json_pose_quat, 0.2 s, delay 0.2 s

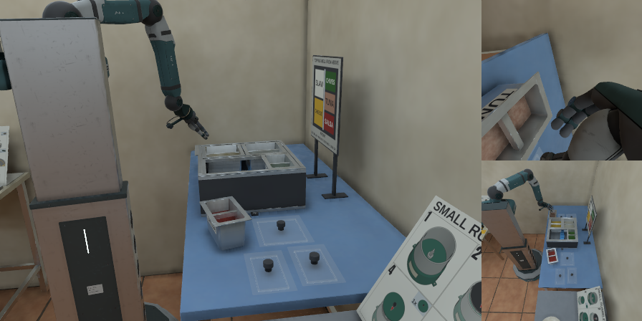R 403 -459 933, -15 -61 -78, 98 -17 -6, 30, tips 15 24 124, 24 69 126, 7 69 125. Base. Camera -1233 -242 1326, 93 -22 -30, -24 -97 -4
{"arm": {"position": [0.403, -0.459, 0.933], "rotation": [0.192, 0.717, 0.614, -0.269], "gripper": 0.030, "thumb": [0.015, 0.024, 0.124], "index": [0.024, 0.069, 0.126], "middle": [0.007, 0.069, 0.125]}, "base": [0.000, 0.000, 0.000]}

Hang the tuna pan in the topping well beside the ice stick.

{"arm": {"position": [0.404, -0.458, 0.898], "rotation": [0.193, 0.717, 0.614, -0.269], "gripper": 0.031}}
